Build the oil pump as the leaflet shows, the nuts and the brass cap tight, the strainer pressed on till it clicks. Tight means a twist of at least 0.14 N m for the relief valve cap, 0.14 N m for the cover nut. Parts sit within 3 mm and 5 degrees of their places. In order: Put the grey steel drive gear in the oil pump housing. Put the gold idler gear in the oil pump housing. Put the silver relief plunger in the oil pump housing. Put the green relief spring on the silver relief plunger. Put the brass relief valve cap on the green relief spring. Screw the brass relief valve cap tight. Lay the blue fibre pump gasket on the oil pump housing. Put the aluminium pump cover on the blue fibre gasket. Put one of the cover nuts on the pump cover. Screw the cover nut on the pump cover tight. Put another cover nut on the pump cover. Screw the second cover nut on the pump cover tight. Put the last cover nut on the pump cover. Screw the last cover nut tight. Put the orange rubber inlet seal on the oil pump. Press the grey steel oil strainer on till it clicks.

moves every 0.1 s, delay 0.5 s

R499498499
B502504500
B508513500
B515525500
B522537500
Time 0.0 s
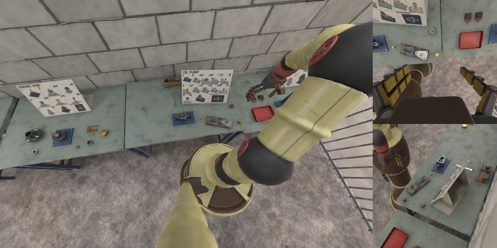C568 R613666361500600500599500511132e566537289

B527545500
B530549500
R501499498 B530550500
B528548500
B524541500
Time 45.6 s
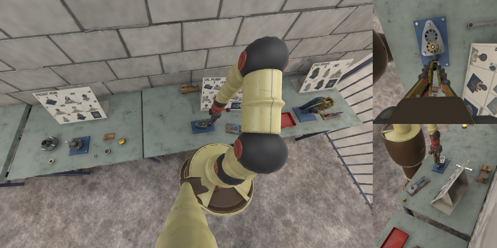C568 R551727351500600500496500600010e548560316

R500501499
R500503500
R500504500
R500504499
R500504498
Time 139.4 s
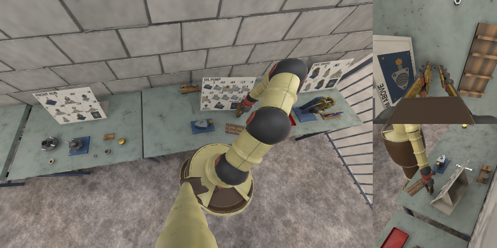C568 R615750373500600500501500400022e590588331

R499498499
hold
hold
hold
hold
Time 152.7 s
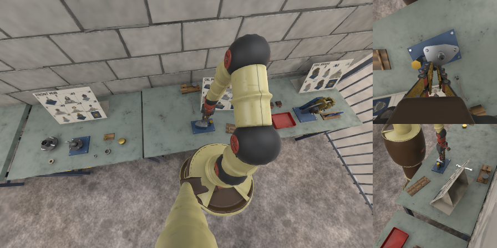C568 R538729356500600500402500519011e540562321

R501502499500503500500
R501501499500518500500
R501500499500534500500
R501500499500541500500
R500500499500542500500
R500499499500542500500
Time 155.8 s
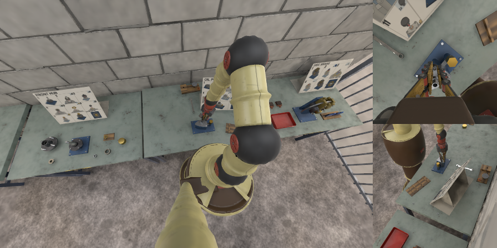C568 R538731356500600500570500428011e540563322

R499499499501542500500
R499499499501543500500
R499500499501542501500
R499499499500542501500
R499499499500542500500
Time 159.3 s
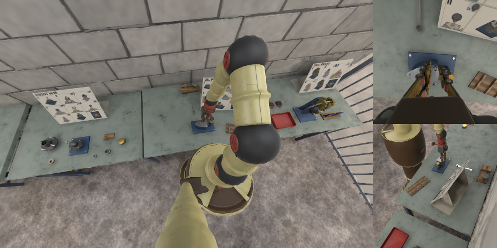C568 R538731356500600500593500536020e540563322

R501498499500442500486
R501498499500442500500
R501498500500446500500
R502499500500467500500
R501499499501488500500
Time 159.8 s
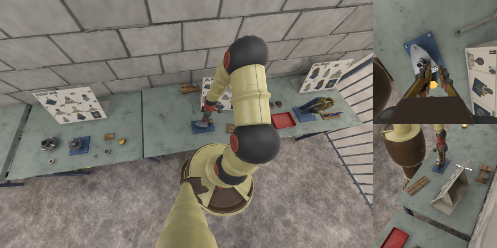C568 R538731356500600500511500599020e540563322

hold
hold
hold
hold
R501499500500525500500
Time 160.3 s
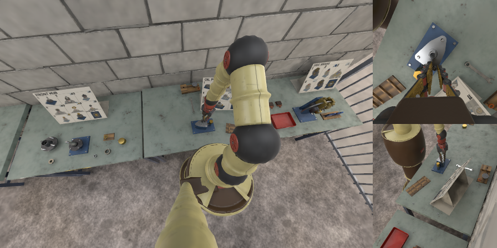C568 R538731356500600500426500568013e540563322

R501499499500549500500
R501499499500557500500
R501499499500558500500
R501499498500558501500
R501499498501558501500
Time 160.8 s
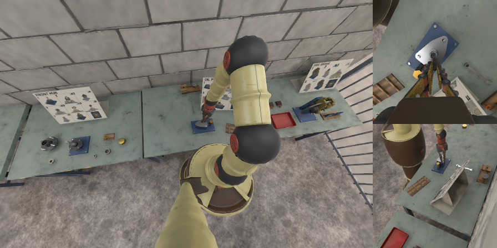C568 R538731356500600500428500569011e540563322

R501499498500558500500
R500499497500558500500
R500499497500559500500
R499499497500558500500
R499499497500558501500
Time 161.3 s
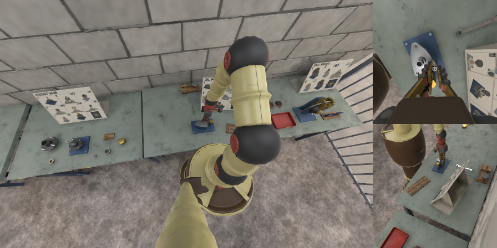C568 R538731356500600500527500596011e540563322

R499499497500558501500
R498499498500558501500
R498499498500558501500
R498499498500559501500
R498499499500559501500
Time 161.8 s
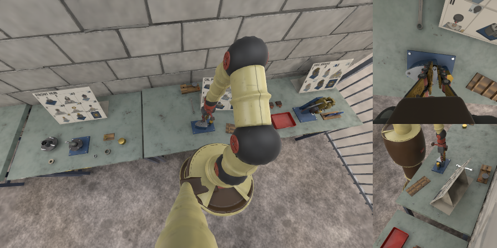C568 R538731356501600501598499520011e540563321

R498499499500558501500
R498499499500558501500
R498499500500558500500
R498499500500558500500
R498499500501558501500
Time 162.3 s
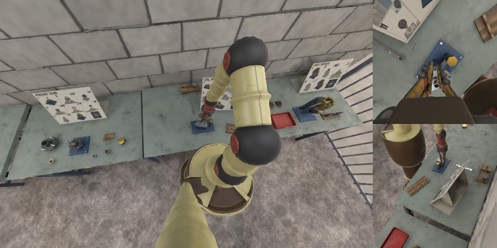C568 R538731356501600501562500422011e539563321

R498499500501558501500
R499499501501558500500
R499499501500554500514
R499499501500534500509
hold
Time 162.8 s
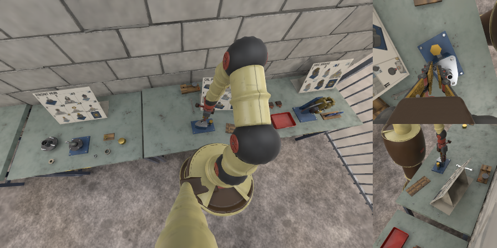C568 R538731356501600500460500408011e539564322

hold
R499499500501495501500
R500499500501475501500
R501498498500454500500
R501498497500444500500
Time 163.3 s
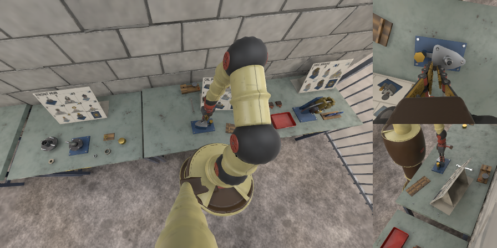C568 R538731356501600499405500470011e540564322

R501498498500442500500
R502499499500442500500
R501499499500442500500
R501499499500442500500
R501498499500442500500
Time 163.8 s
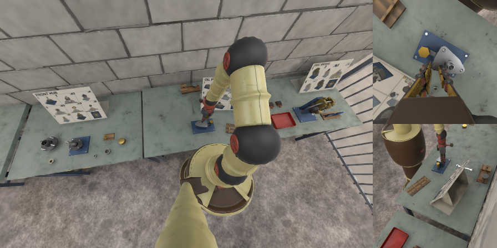C568 R538731356500600500428500430020e540564321

R501498499500442500500
R501498499500442500500
R501499499499442500500
R501499500499442500500
R501499500500442500500
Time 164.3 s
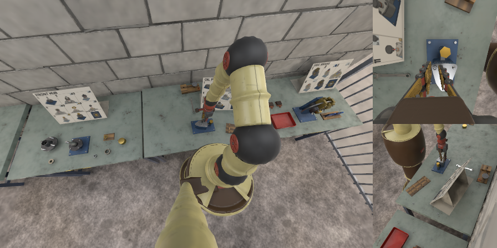C568 R538732356501600501529500404020e540564322

R501499499500442500500
R501498498500442500500
R501499498500442500500
R501498499500442500500
R501499499500442500500
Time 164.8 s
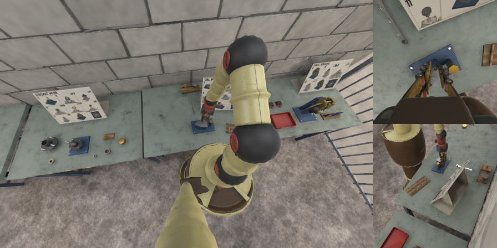C568 R538731356500600500598500482020e540563322

R500499500500442500500
R501499499500442500500
R501498499500442500500
R501498499500442500486
R501499499500442500500
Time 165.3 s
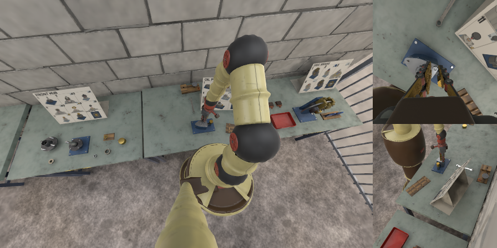C568 R538731356500600500562499579020e540563323

R502499500500446500500
R502498500500466500500
R501498500
hold
hold
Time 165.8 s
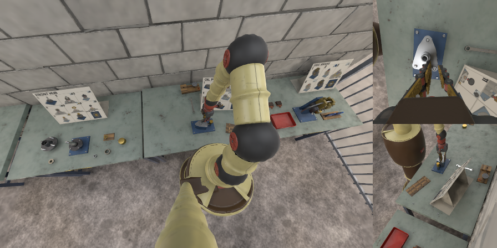C568 R538731356500600500459500591020e540563323

hold
hold
R500498499500524500500
R501499499500548500500
R501499499501558500500
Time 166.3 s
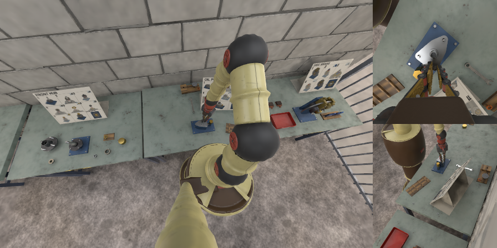C568 R538732356500600500426500567013e540563323

R501499499501559500500
R501499499500558500500
R501499498500558501500
R500499498500558500500
R500499498500558500500
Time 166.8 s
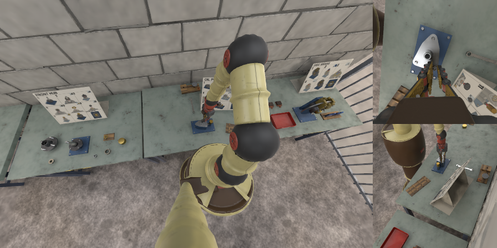C568 R538732356500600500463500593012e540563323

R500499498500558500500
R500499498501558501500
R500499498500558500500
R499499498500558500500
R499499498500558500500
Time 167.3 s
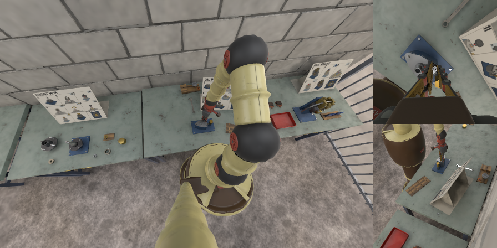C568 R538732356501600500566500575012e540563323

R499499498500558501500
R499499498500558501500
R499499498500558500500
R499499499500558500500
R499499499500559500500
